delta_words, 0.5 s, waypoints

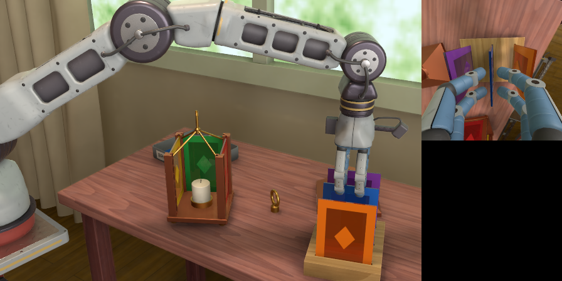R 248 499 898, 0 100 0, -33 0 -94, 17, tips 18 -17 147, 18 16 147, -18 16 147, -18 -16 147. Base. Camera 658, -2 40 92, 100 4 0

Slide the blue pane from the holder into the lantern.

R down 9 tipaway 0 close 8t500506500i500495500m500495500r500506500
